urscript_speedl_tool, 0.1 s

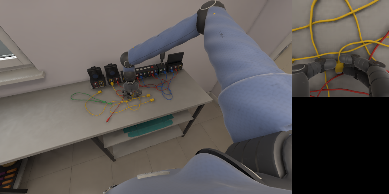R -114 704 622, -3 99 13, -100 -3 -4, 10, tips 0 -21 160, 15 6 160, -15 16 160. Base. Head -19 49. Camera 712, 0 75 66, 100 0 0

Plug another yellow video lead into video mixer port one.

speedl(in_tool([0.000, 0.000, 0.000, 0.00, 0.00, 0.00]), a=5)
rq_move(255)
set_thumb([0.000, 0.000, 0.000])
set_index([0.000, 0.000, 0.000])
set_middle([0.000, 0.000, 0.000])
set_base([0.000, 0.000, 0.00])
set_head([0.00, 0.00])
